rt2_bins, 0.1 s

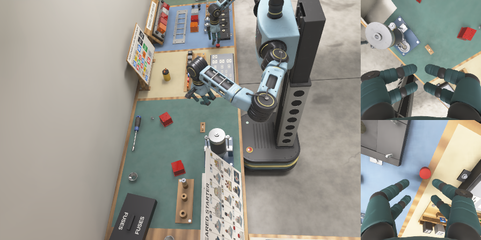R 360 -409 839, 8 3 -100, -36 93 0, 42, tips 19 -29 131, 19 29 131, -19 29 131, -19 -29 131. L 396 329 1081, 0 0 -100, 78 -63 0, 11, tips 19 14 109, 19 -14 109, -19 -13 109, -19 13 109. Base. Camera 273 1188 2124, 17 -58 -80, -99 -7 -16

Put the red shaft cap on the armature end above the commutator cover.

0 128 129 121 128 128 128 157 128 128 128 128 128 128 128 128 128 128 128 128 128 128 128 128 128 128 228 128 128 128 128 128 128 128 128 128 128 128 128 128 128 128
